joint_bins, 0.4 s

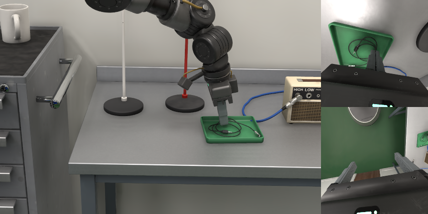R joints 121 -10 -103 88 -72 31 -170, 451 72 468, 0 0 -100, 0 100 0, 110. L joints 38 39 -25 32 -48 -36 45, 554 589 22, 19 12 -97, -8 99 10, 1. Torso joints 917. Camera 402 -658 579, -1 92 -39, 100 1 1

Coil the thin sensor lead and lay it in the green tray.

128 128 128 128 128 128 128 255 129 128 128 126 128 128 127 41 128
